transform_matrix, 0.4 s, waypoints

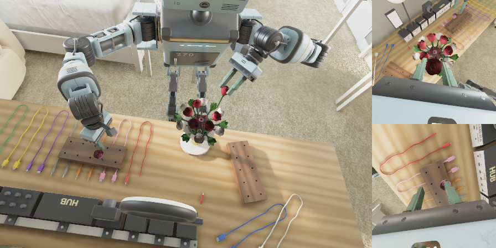R 615 -386 174, 7 2 -100, 93 -35 5, 51. L 490 74 343, 42 -57 -71, -89 -42 -19, 36. Base. Camera 961 -135 880, -51 8 -86, 5 100 7
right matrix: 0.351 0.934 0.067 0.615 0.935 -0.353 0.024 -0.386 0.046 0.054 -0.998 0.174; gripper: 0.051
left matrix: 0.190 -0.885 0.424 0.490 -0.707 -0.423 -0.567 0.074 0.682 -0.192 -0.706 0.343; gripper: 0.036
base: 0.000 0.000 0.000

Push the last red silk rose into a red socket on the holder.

right matrix: 0.385 0.922 0.045 0.636 0.923 -0.385 0.003 -0.430 0.020 0.040 -0.999 0.138
left matrix: 0.150 -0.890 0.430 0.486 -0.700 -0.403 -0.590 0.040 0.698 -0.213 -0.684 0.302; gripper: 0.031
